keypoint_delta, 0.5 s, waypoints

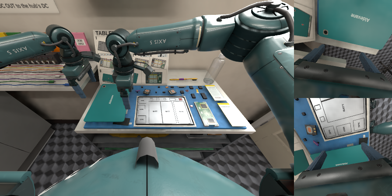R -76 299 304, 0 100 0, 0 0 -100, 110. L -280 298 365, 0 100 1, 0 1 -100, 110. Base. Head 0 46. Camera 388, 0 72 70, 100 0 0

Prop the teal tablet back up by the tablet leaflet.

R499530500499500500500500500 L499531501504500499503500499 B500500500
